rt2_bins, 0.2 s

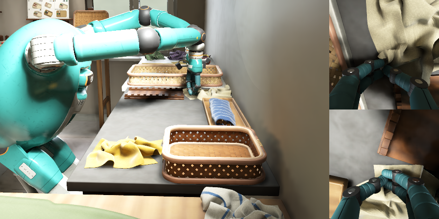R 585 100 27, -2 7 -100, -37 93 7, 0, tips 0 -2 142, 12 4 144, -12 3 144. L 582 235 30, 2 8 -100, -19 -98 -8, 0, tips 0 6 143, 12 -8 146, -12 -8 146. Base. Camera 531 -1445 391, -4 96 -27, 100 4 0

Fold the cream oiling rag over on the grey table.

0 128 128 131 128 128 128 255 128 129 128 128 128 128 128 128 128 129 128 132 128 128 128 255 128 127 128 128 128 128 128 129 128 128 128 128
